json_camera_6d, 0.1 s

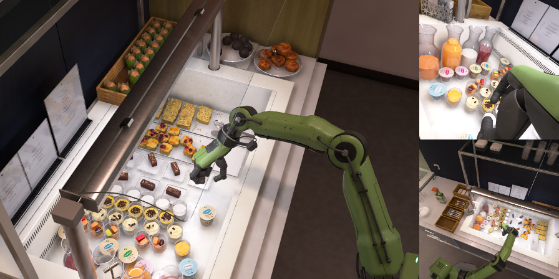R -1 126 1349, 2 82 58, -97 16 -20, 13, tips 17 27 107, 17 67 108, 6 43 74, -10 40 66. Camera 1283, 5 -68 -73
{"arm": {"position": [-0.001, 0.126, 1.349], "rotation": [0.251, 0.557, -0.792, -0.968, 0.158, -0.196], "gripper": 0.013, "thumb": [0.017, 0.027, 0.107], "index": [0.017, 0.067, 0.108], "middle": [0.006, 0.043, 0.074], "ring": [-0.010, 0.040, 0.066]}}

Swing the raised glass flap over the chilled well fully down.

{"arm": {"position": [0.000, 0.112, 1.334], "rotation": [0.252, 0.556, -0.792, -0.968, 0.158, -0.196], "gripper": 0.013, "thumb": [0.017, 0.027, 0.107], "index": [0.017, 0.067, 0.108], "middle": [0.006, 0.043, 0.074], "ring": [-0.010, 0.040, 0.066]}}
